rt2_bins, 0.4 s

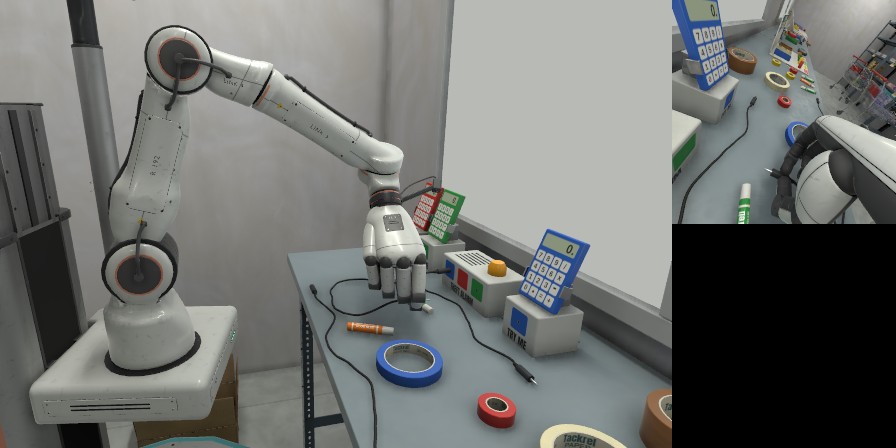R 553 -1 33, 11 0 -99, -2 -100 0, 0, tips 24 55 153, 27 79 155, 9 62 97, -14 57 87, -30 57 78. Base. Camera 381 -712 401, 4 96 -27, 100 -4 0

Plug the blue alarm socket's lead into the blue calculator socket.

0 129 127 201 128 127 134 255 129 129 127 128 127 128 128 128 123 127 129 125 127 129 125 128 128 128
